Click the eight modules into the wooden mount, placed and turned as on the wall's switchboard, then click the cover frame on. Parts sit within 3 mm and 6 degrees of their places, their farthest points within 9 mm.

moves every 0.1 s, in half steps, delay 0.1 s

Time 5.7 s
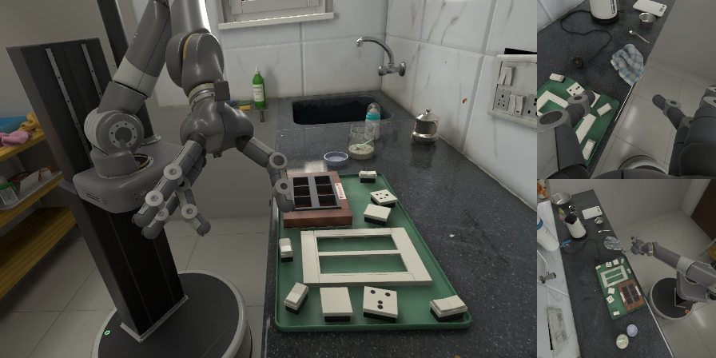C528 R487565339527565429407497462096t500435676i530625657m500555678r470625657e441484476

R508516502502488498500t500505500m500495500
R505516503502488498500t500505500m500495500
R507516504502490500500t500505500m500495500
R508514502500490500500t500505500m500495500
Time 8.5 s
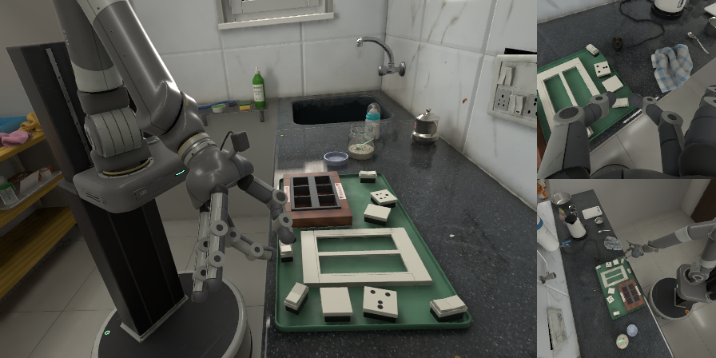C528 R496582342559565453438499421020t500471676i530625657m500514678r470625657e408468426

R506512501500488498500t500505500
R504512499500488498500t500505500
R504510501500488498500t500505500
R504508501500490498500t500505500
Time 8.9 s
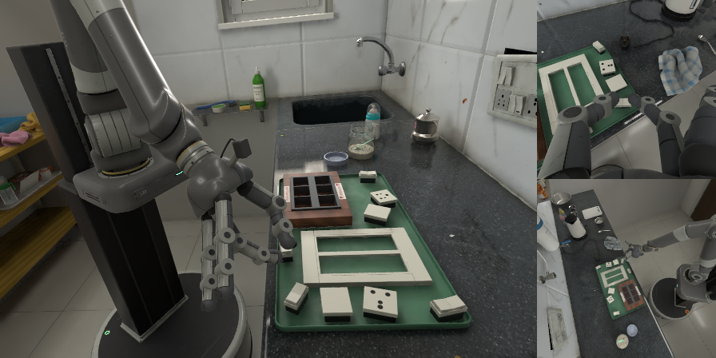C528 R498584342564565458446500416013t500477676i530625657m500513678r470625657e408469422

R502506500500494500500t500505500
Rt500505500
Rt500505500
R500500500t500502499m500497499
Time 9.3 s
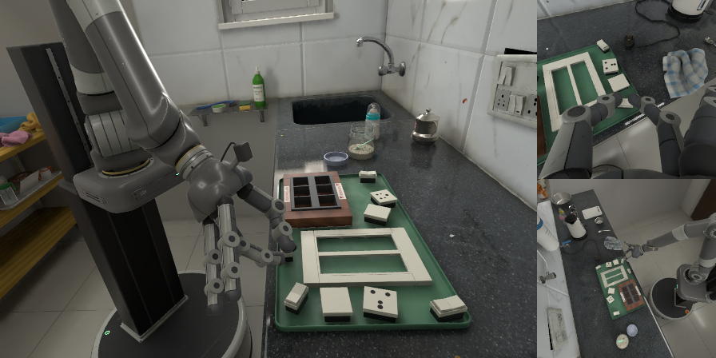C528 R498585342565565460448500415007t500482676i530625657m500513678r470625657e408469421

Rt500508497i500497502m500487495r500497502
R500504500t500502499i500499500m500497499r500499500
R505524497t500507498i500498502m500491496r500498502
R509548494498498500500t500499501i500503498m500506502r500503498
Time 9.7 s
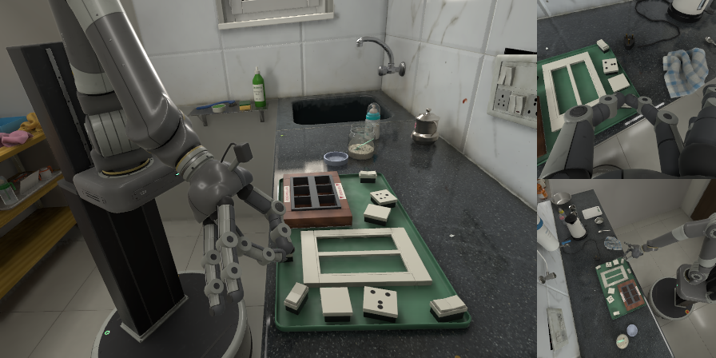C528 R498587342565565460448500415000t500486674i530623658m500507676r470623658e410470419

R512560492
R510560492
R505544497500500498500
R500528500
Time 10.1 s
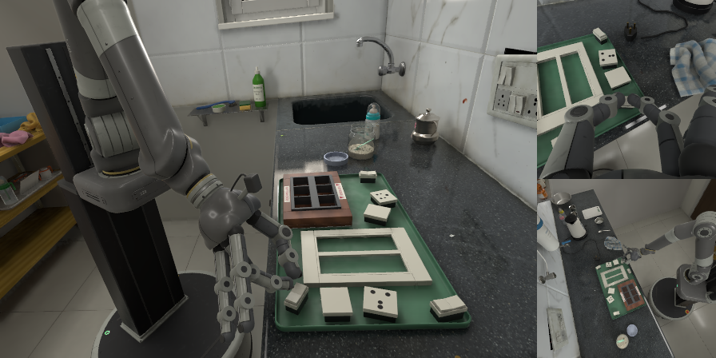C528 R501600340566564461449500414003t500485675i530624658m500512678r470624658e418474410

R498518500500500500500
R500512500
R499508494
R496506489
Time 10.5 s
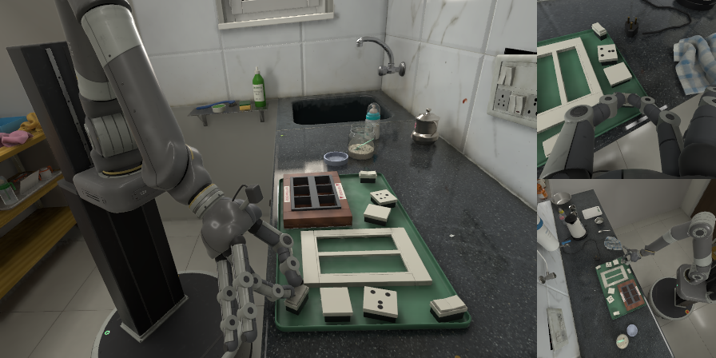C528 R501602340566564461449500414003t500485675i530624658m500512678r470624658e419475408

R497506485t500500501
R497506485
R497506485
R497506485
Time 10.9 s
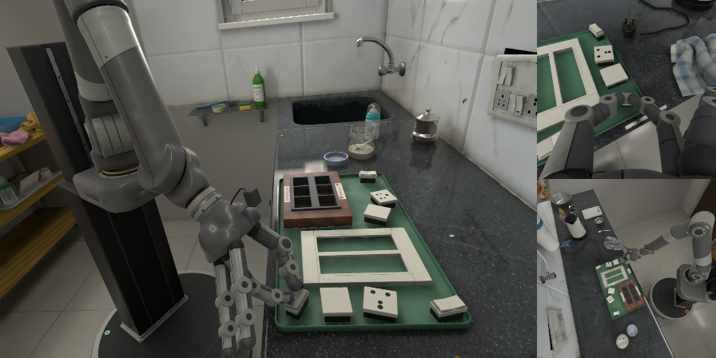C528 R500602337567563461449500414004t500485676i530624658m500512678r470624658e419476406

R496500489
R497494495t500497500m500504500
R500492500t500487500m500513500
R502490500t500479500m500520501
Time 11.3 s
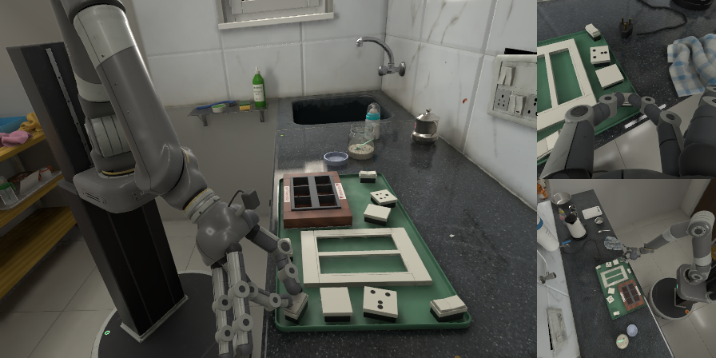C528 R500601336566564461449500414011t500482676i530624658m500516678r470624658e418476407

R500492500498500502500t500478500m500522501
R500492502
R499492504
R500492502498500502500
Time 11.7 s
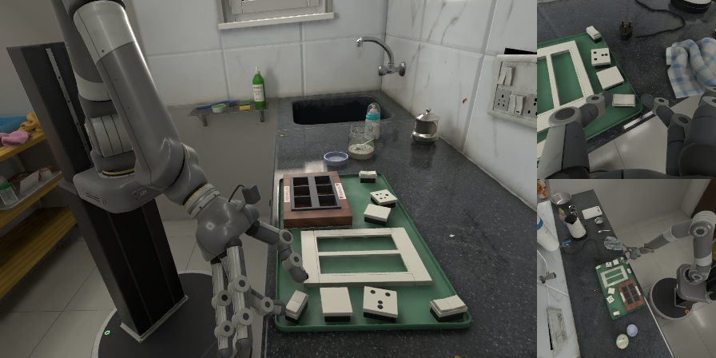C528 R500599336566564460449499414053t500461676i530624658m500537679r470624658e417475408

R500494500
R500494502498500502500
R498494502498500502500
R500494502498500502500
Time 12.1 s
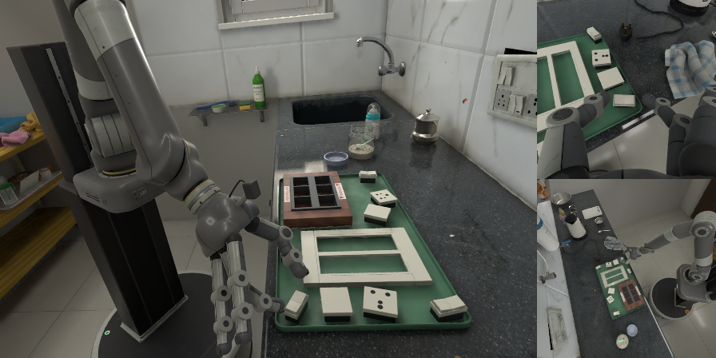C528 R500598337565564459449496414055t500460676i530624658m500538679r470624658e417474410

R500496502498500502500
R500498502498500502500
R500498502498500502500
R498500500498500502500
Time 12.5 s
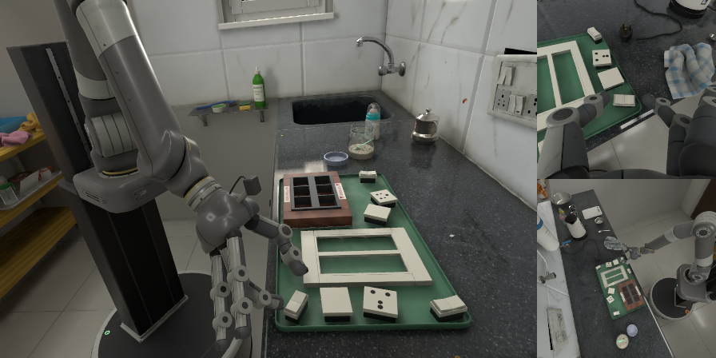C528 R500597337564564458449494414055t500460676i530624658m500538679r470624658e417474411

R498500500
hold
hold
R511520498498498502500
R518538493498496502500
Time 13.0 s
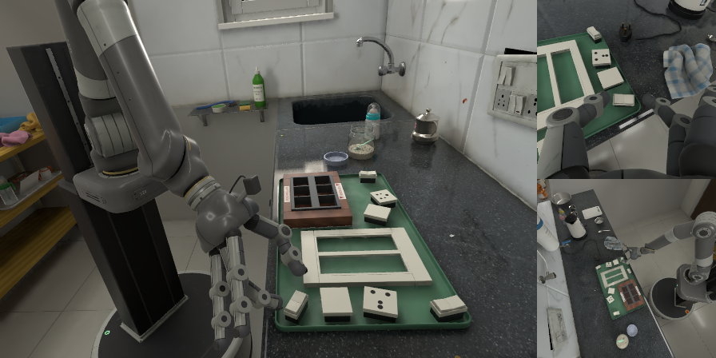C528 R499598337564564457449493414055t500460676i530624658m500538679r470624658e419474410

R516540493
R505528495
R502518500
R502512500t500505500m500495500
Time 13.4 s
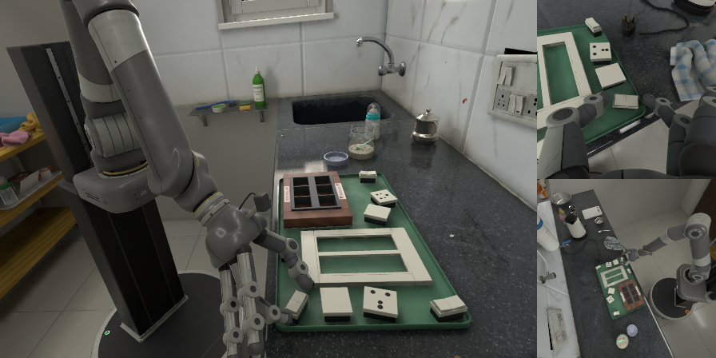C528 R502605336564564458451492413055t500460676i530624658m500538679r470624658e424478406

R500506500t500506500m500494500
R500504500m500494500
Rt500506500m500494500
Rt500506500m500494500
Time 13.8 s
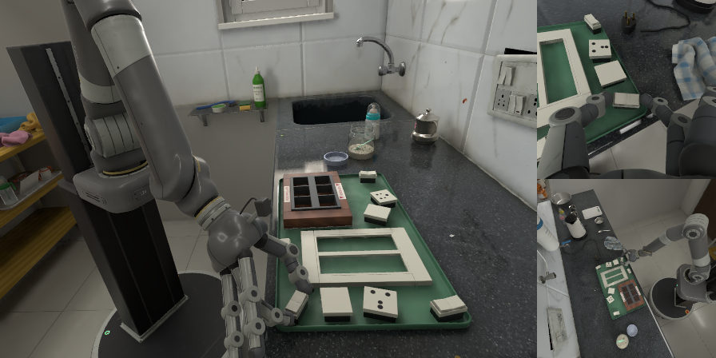C528 R502607336564564458451492413045t500465676i530624658m500533679r470624658e425479405

Rt500504499m500494498
Rt500509497i500498502m500484495r500498502
Rt500516495i500494505m500474491r500494505
R500498500t500518494i500490508m500473490r500490508
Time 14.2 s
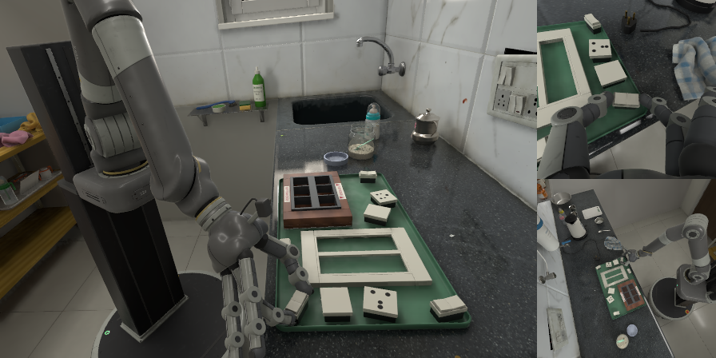C528 R502607336564564458451492413041t500466676i530623659m500531678r470623659e425479405

R498486500t500518494i500491507m500472490r500491507
R500470500i500492506r500492506
R500444502i500492505r500492505
R500428500i500492505r500492505
